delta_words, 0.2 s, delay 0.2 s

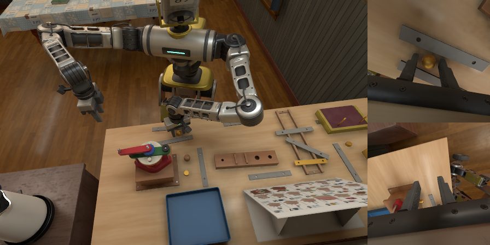R -359 605 471, 0 100 0, -11 0 99, 35. L -61 814 510, 0 100 0, -93 0 -37, 42. Base. Camera 827, -4 82 57, 100 4 0

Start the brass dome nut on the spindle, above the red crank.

R right 0 L right 0 close 42 B500500500
